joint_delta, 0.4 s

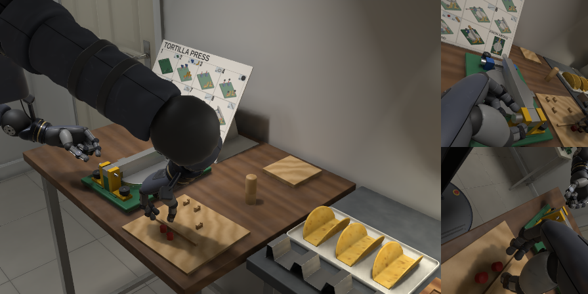R joints 41 65 -86 107 100 -40 -98, 326 -216 54, 19 8 -98, -42 91 0, 26, tips 15 26 124, 24 67 126, 6 67 125, -10 40 66, -21 39 60. L joints -22 43 -37 112 4 3 88, 305 66 103, 5 -91 -41, -100 -6 0, 9, tips 16 -29 124, 15 -64 125, 7 -43 74, -10 -40 66, -22 -40 59. Torso joints 920. Base. Camera -185 -988 699, 59 66 -46, 75 -66 0

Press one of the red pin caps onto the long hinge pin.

R500500500501499500501501t500500500i500500500m500500500r500500500l499500500 L528475468391513629512501t500499500i500500500m500500500r500500500l501500500 B500500500
